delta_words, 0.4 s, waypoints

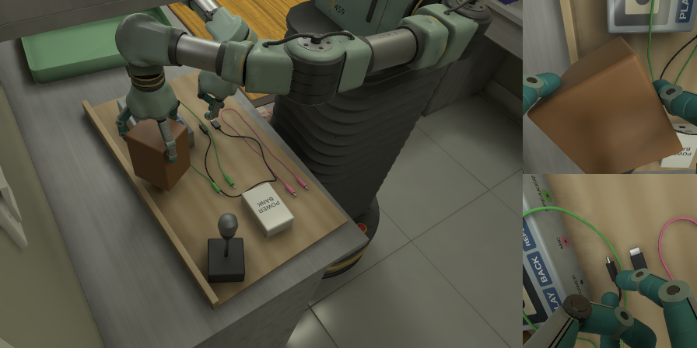R -70 716 760, -27 96 10, 92 28 -26, 23, tips 0 28 102, 13 8 147, -13 8 147. L -157 631 571, 0 100 0, 45 0 89, 96, tips 0 50 146, 52 -28 147, -52 -29 147. Base. Camera 1578, 8 79 61, 100 -10 0

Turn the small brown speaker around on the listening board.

R right 26 down 6 near 7 tipaway 2 cw 24 tipleft 3 close 1t500500500i501500500m500500500 L left 5 down 17 cw 27 close 15t500467491i449526484m551524485 B500500500
